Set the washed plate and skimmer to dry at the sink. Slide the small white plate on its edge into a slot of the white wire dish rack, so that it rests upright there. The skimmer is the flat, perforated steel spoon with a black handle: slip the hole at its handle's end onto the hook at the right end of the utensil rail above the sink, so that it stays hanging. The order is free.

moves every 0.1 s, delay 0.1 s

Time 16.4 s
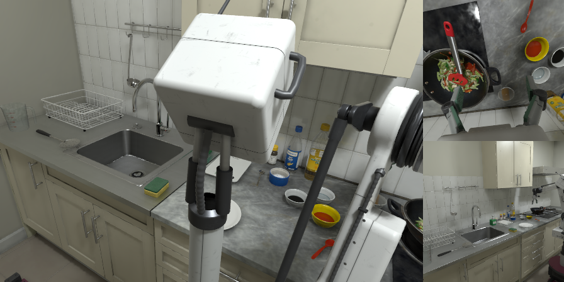C525 R662613435500600500413500549126e576531343

hold
E510491
E535469
E565443
E584426
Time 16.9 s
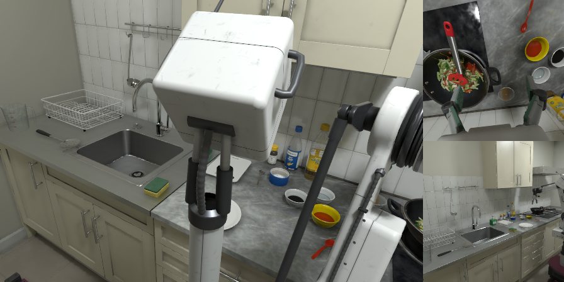C525 R662613435500600500413500549126e576531343

E580429
E556451
hold
hold
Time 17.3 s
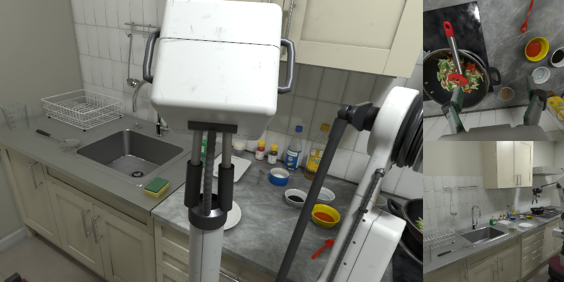C525 R662613435500600500413500549126e576531343

hold
hold
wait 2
R490500497500503500497
R478500493500508500489
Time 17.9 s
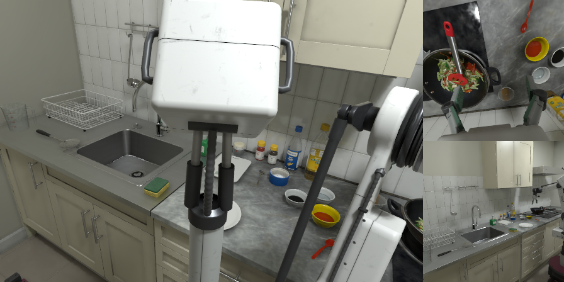C525 R662613435500600500413500549126e575531343

R461499487500514500500
R447499482500519500486
R434499478500523500500
R424499474500526500487
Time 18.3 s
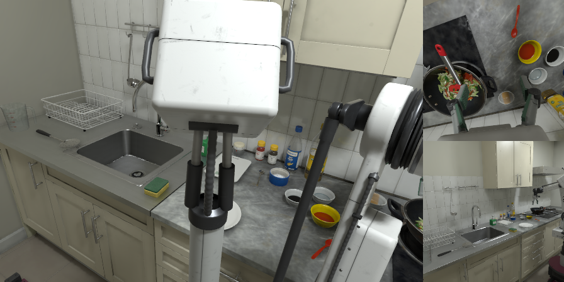C525 R643613430501600500426500567103e566527334

R419499472500528501500
R417499472500529501487
R417499472500529501500
R418499472500529501490
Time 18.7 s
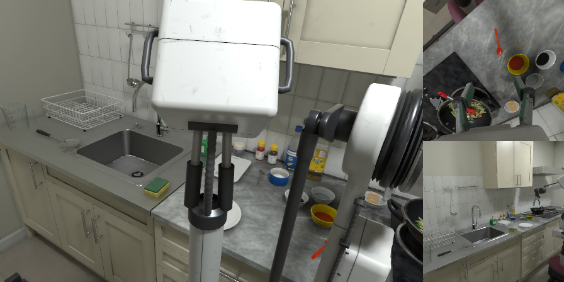C525 R619613423501600500448500586086e552525317

R425499474500526501500
R434499477500523501496
R449499483500518501500
R463500488500513501500
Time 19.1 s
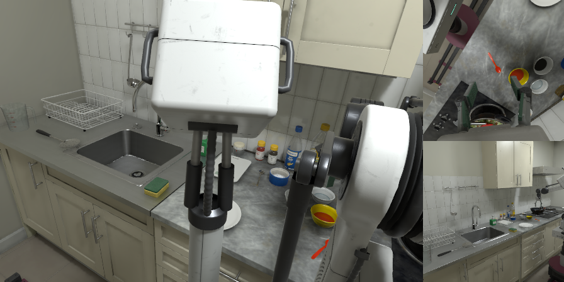C525 R596612416501600500474500596077e545527301

R479500493500508501500
R490500497
hold
hold
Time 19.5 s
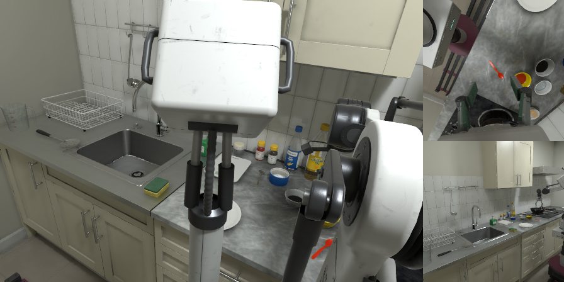C525 R590612415501600500481500598077e544527298

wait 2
B500502500
B500506500
B500511500
B500516500
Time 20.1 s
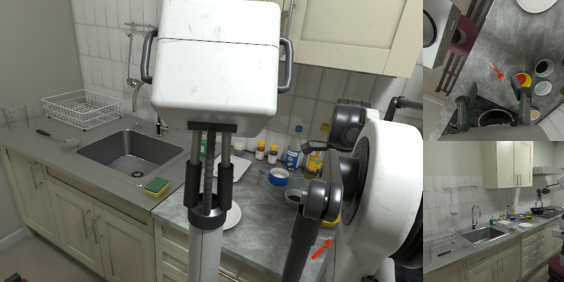C525 R589612416500600500481500598077e542527299

B500521501
B501526501
B501530501
R500500501 B500534500
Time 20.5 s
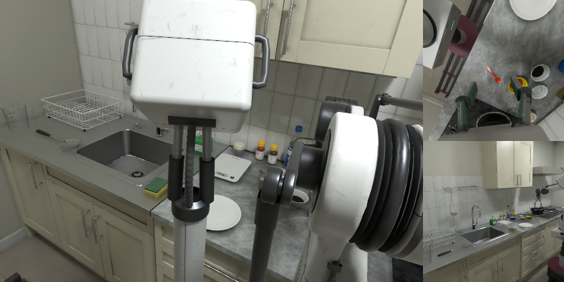C525 R581612420500600500480500598077e533527304

B500538500
B501542501
B501546501
B500550501
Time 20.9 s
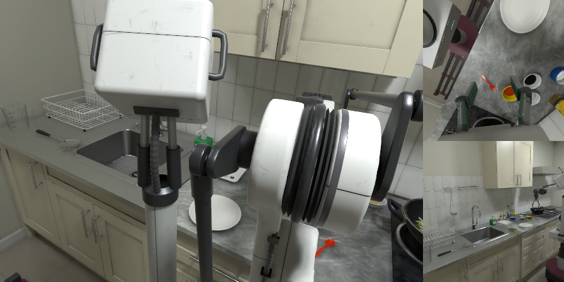C525 R567612429500600500480500598077e519527312

B500554501
B501557501
B502560501
B501563501
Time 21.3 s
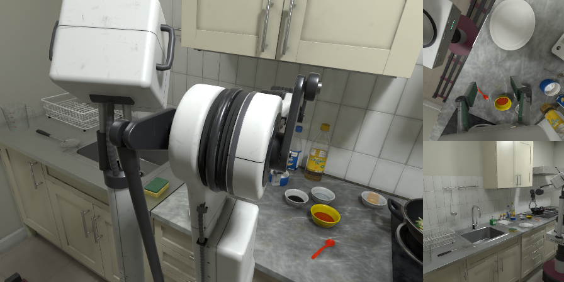C525 R544612441500600500480500598077e498527324

B501566502
B501569502
B501571501
B502573501
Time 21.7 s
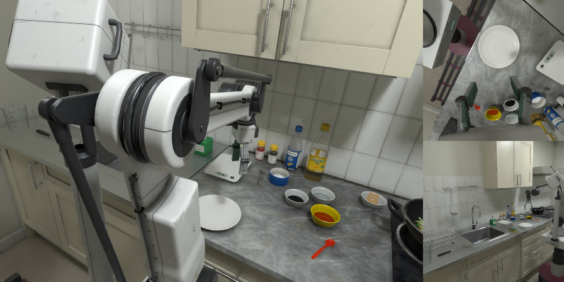C525 R522612454500600500479500598077e474527338

B502575501
B501576502
B502577502
B502578502
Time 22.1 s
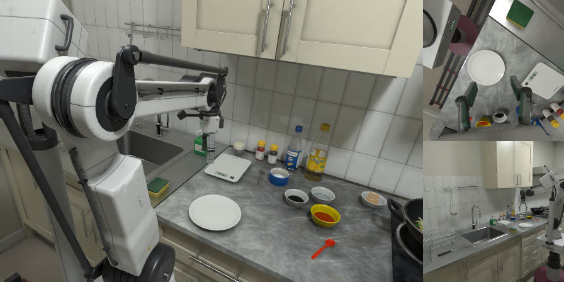C525 R494612469500600500479500598077e447527353

B502579501
B502579501
B502579501
B502579502
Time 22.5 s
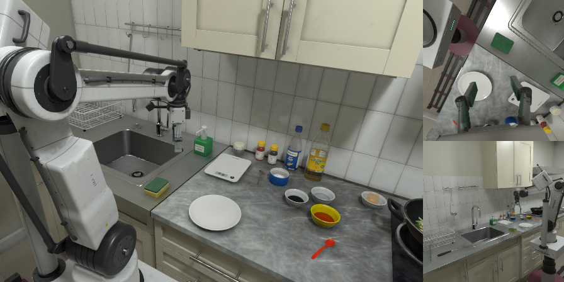C525 R466612486500600500479500598077e418527369

B503579502
B503578502
B502577501
B502576501
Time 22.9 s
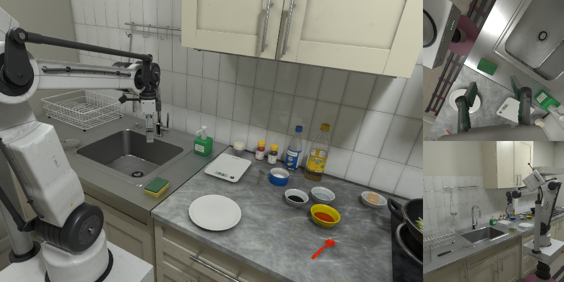C525 R437612502500600500478500598077e390527385

B503574501
B503572502
B503570502
B503568501
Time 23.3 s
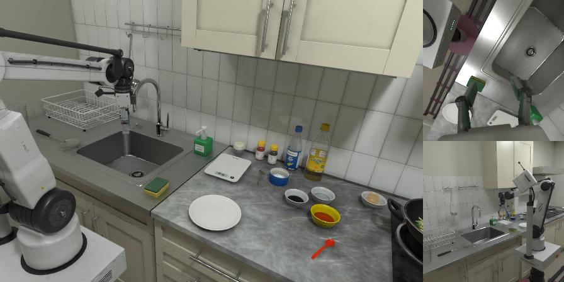C525 R410612517500600500478500598077e364527401

B502565501
B502562501
B503559501
B503555501
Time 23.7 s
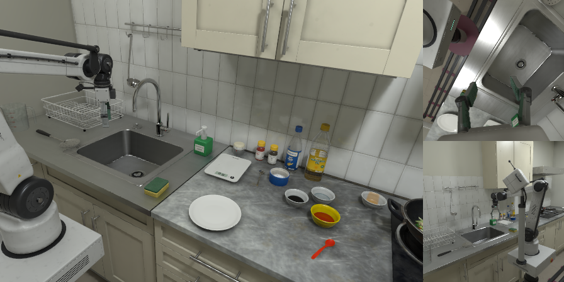C525 R386612530500600500478500597077e341527413

B502552501
B501548501
B502545501
B502541501
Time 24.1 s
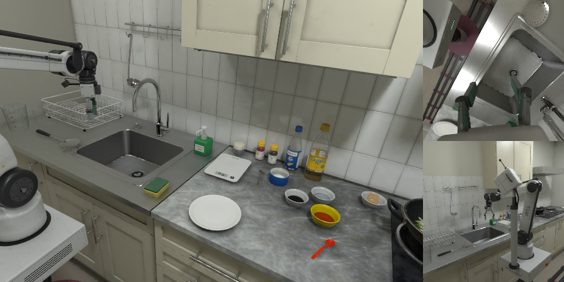C525 R367612541500600500477500597077e323527423

B502537501
B501532501
B501527501
B501523500
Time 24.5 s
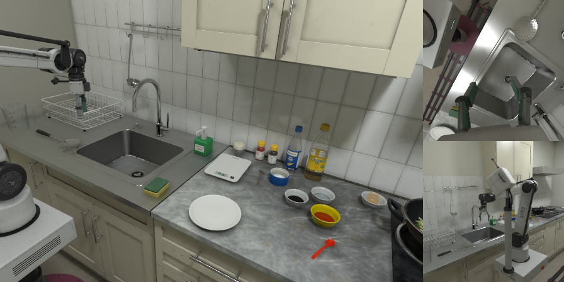C525 R354612549500600500477500597077e311527430

B501519500
B501514500
B501509500
B500504500
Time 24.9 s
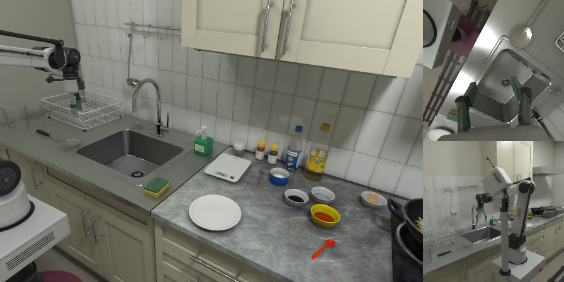C525 R348612552500600500477500597077e306527434

hold
hold
hold
hold
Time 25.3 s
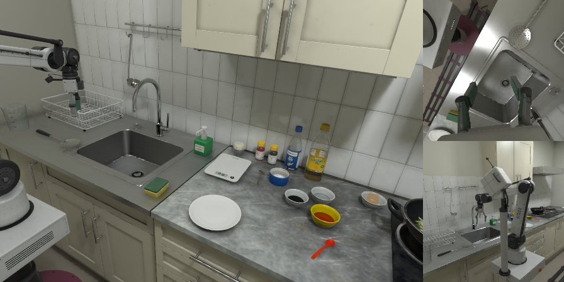C525 R348612552500600500477500597077e306527434

hold
R492502505500502500500
R483504511500505500495
R469508519500509500500
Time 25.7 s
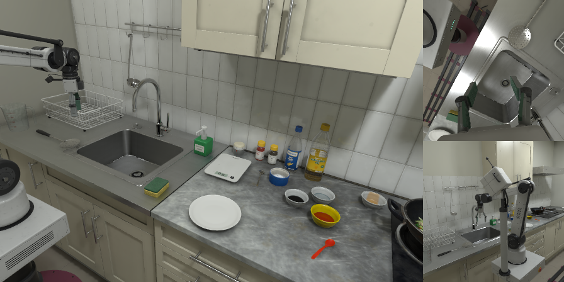C525 R346613554500600500479500598074e306527434

R458511526500513500493
R447514533500516500500
R439516539500519501495
R433517541500520501500
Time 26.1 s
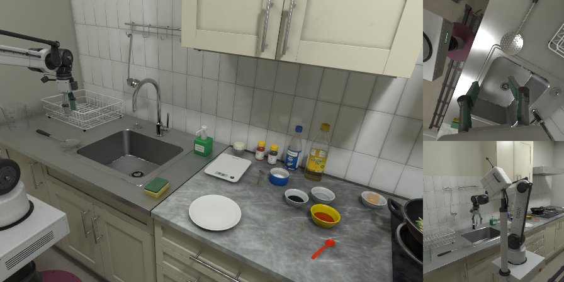C525 R330617564501600500495500600062e311526441

R431517543500521501495
R430517543500521501500
R430517543501521501495
R430518543501521501500
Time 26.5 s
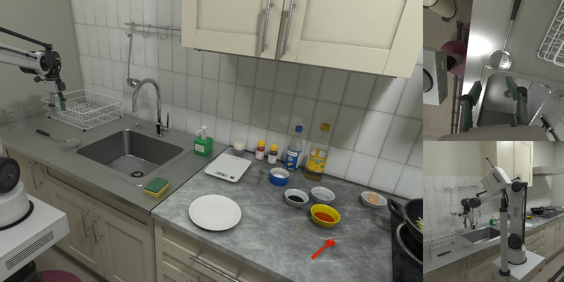C525 R310622576501600499516500599055e313525456

R431519543501520501496
R435523541500519501500
R440527538500517501500
R450534531500513501500
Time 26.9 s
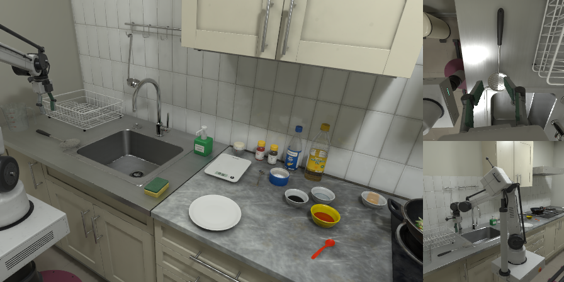C525 R286630592501600499540500592049e309527474

R460539525501509501500
R470545518501505501500
R477548514501503501500
R482550511
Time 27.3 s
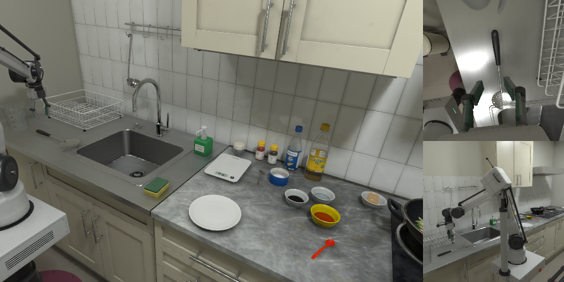C525 R275642598500600500548500588049e304531488

R485548510
R488541508
R491531506
R495519503
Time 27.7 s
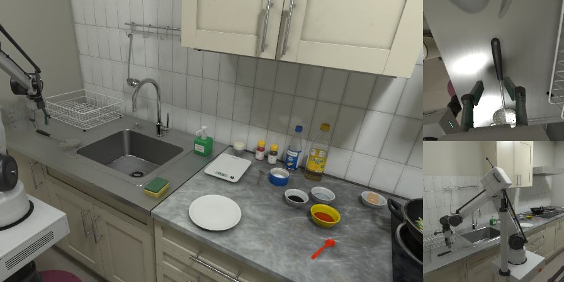C525 R270657602500600500548500588049e300535498

hold
hold
hold
hold
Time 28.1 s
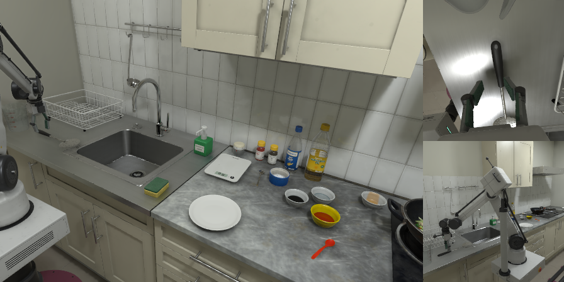C525 R269660602500600500548500588049e300536499

hold
R502502501
R503504502
R504505503500501500500
R504505504
R505505504
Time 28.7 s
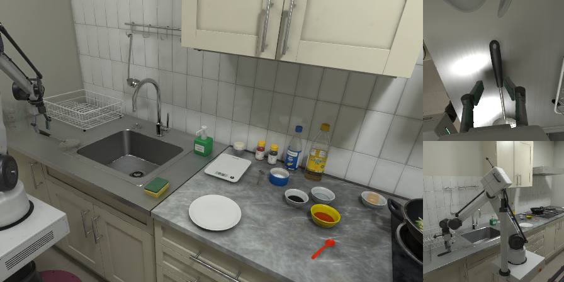C525 R271662603500600500549500587049e300536500

R505505504
R505505503
R504505503
R504505503500501500500
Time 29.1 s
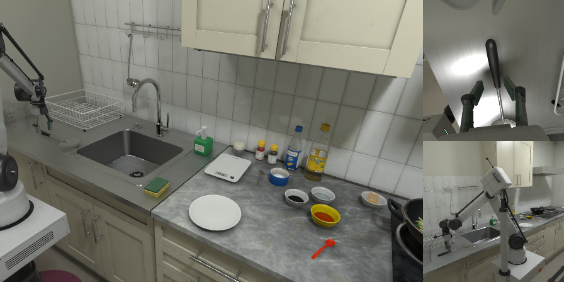C525 R272664604500600500549500587049e300537502

R504505503
R504506502
R502506501
R501507501
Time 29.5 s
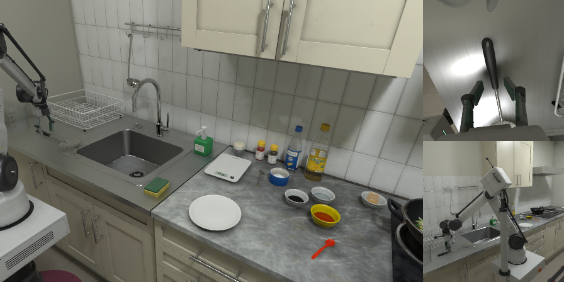C525 R273665605500600500550500587049e300538503

R500506501
R500507500
R500507500
R500507500
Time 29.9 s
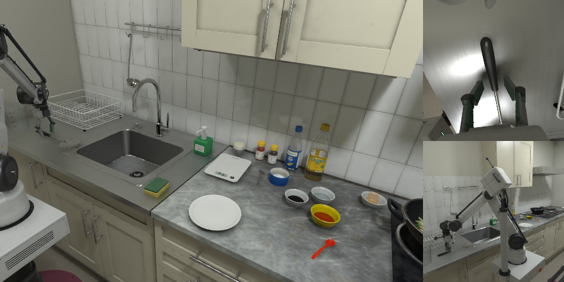C525 R273668605500600500550500587049e300538505

R500507500
R500506500
R500506500
R500506500
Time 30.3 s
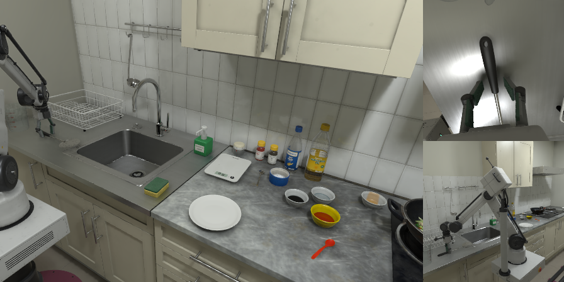C525 R273670605500600500550500587049e299539506

R500507500
R500507500500500500497
R500500500
hold
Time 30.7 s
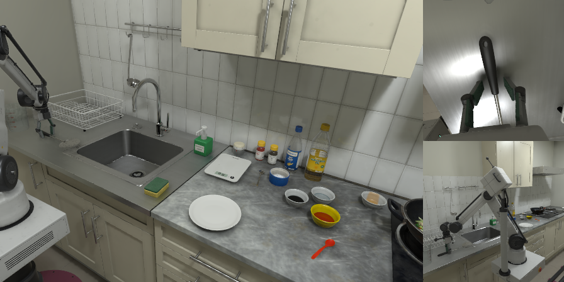C525 R273670605500600500550500587046e299539506

hold
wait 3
R500500500500500500494
hold
hold
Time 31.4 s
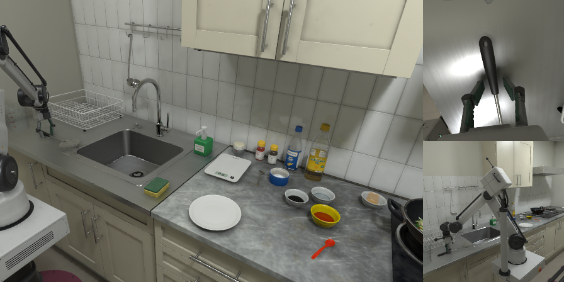C525 R273670605500600500550500587043e299539506

hold
R500499500500500500461
hold
hold
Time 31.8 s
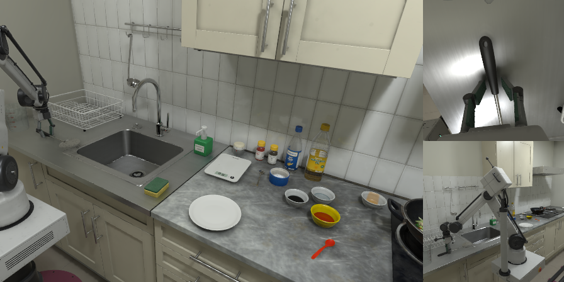C525 R273670605500600500550500587028e299539506

hold
hold
hold
hold
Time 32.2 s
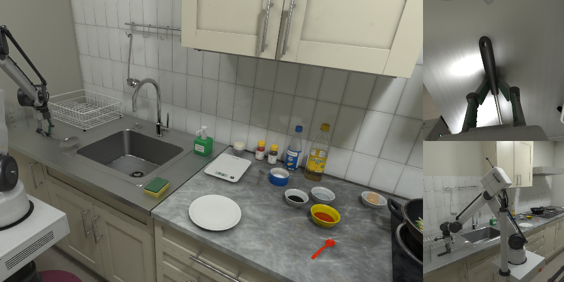C525 R273670605500600500550500587014e299539506

R500500500
hold
hold
R500500500500500500507
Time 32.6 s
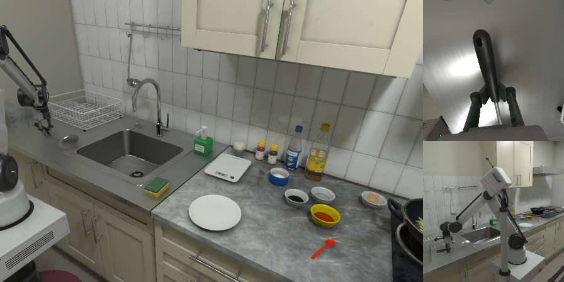C525 R273670605500600500550500587000e299539506

hold
hold
hold
R500499500500500500510
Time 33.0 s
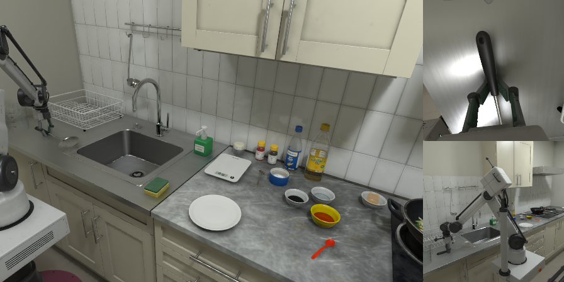C525 R273670605500600500550500587013e299539506

hold
hold
hold
R500500500500500500511
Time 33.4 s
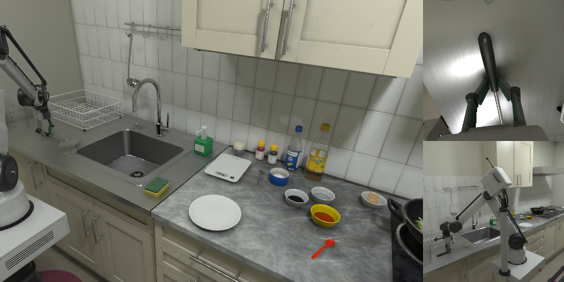C525 R273670605500600500550500587023e299539506

hold
hold
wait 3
R498500501
R496500502500499500494
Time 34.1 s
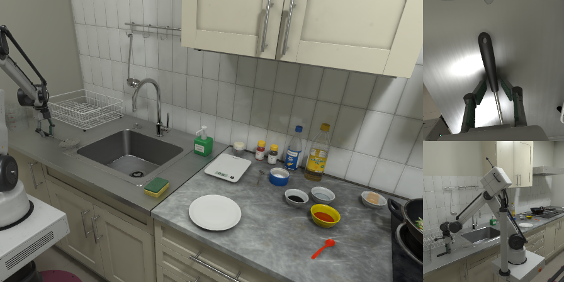C525 R273670605500600500550500587034e299539506

R495500503500498500500
R495500503
hold
hold
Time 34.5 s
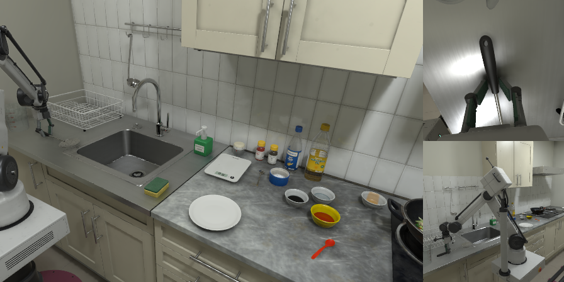C525 R272670606500600500548500588029e299540507

hold
R500500501500500500494
hold
hold
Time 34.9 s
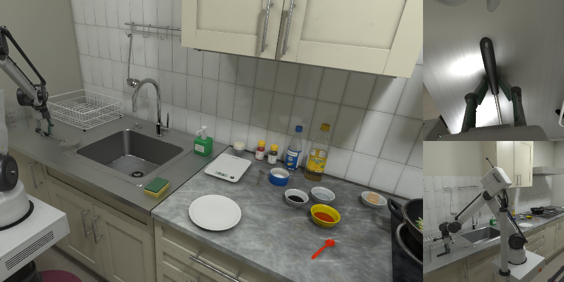C525 R272670606500600500548500588023e298540507

hold
R500500500500500500490
R500500500500500500490
hold
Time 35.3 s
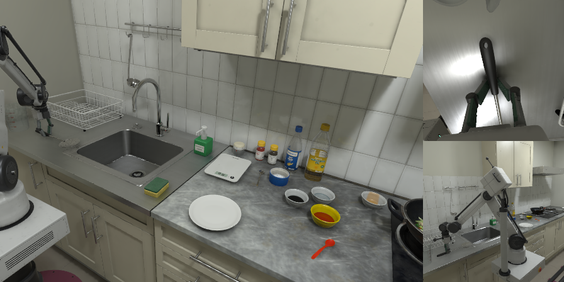C525 R272670606500600500548500588021e298540507

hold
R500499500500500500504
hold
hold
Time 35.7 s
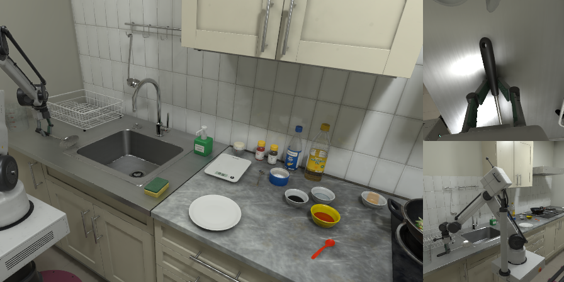C525 R272670606500600500548500588019e298540507

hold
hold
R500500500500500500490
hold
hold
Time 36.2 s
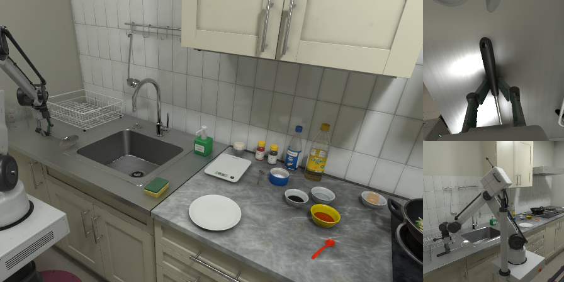C525 R272670606500600500548500588016e298540507

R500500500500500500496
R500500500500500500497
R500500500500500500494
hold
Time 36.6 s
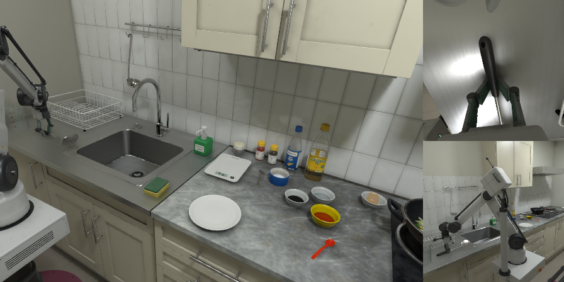C525 R272670606500600500548500588018e298540507

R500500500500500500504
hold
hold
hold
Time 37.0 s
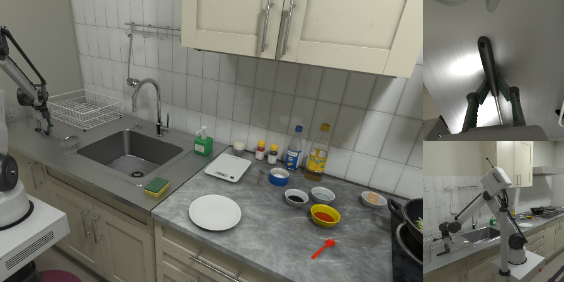C525 R272670606500600500548500588018e298540507

hold
hold
hold
R500500500500500500504
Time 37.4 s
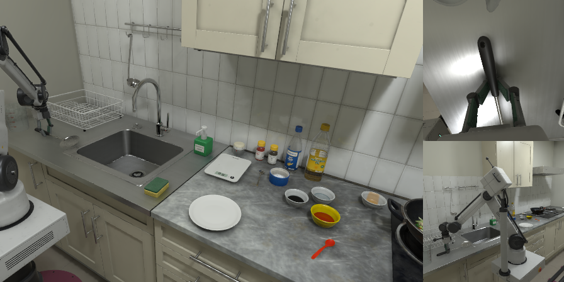C525 R272670606500600500548500588017e298540507

hold
hold
R500499500500500500520
hold
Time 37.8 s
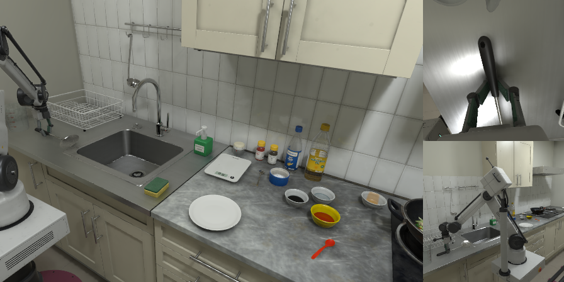C525 R272670606500600500548500588016e298540507

hold
hold
hold
hold
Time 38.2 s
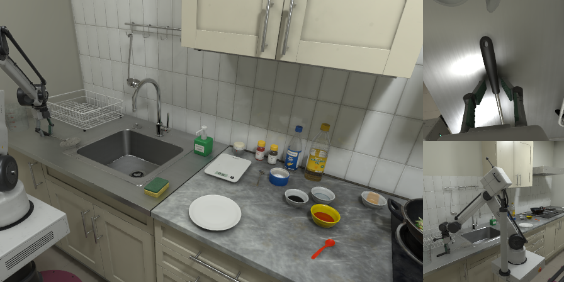C525 R272670606500600500548500588036e298540507

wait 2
R501500500501500502500
R501500500503499505500
R503499499505499508500
R503498499506499511497
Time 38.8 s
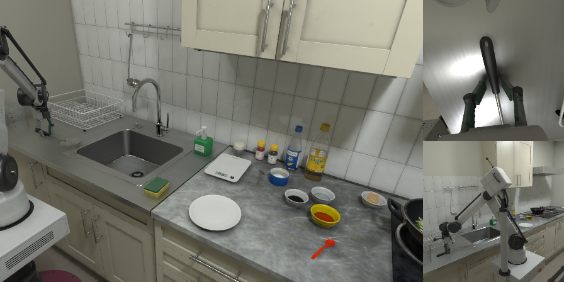C525 R272670606496600502548500588036e300539506

R504498499507499513500
R504498499508499514500
R504498499508499514500
R504498499507499513500
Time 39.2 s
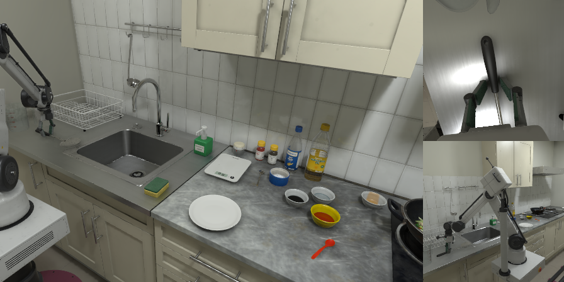C525 R273669606483598509547500588033e304537502

R503499499505500511500
R502499500504500508500
R501499500503500505500
hold
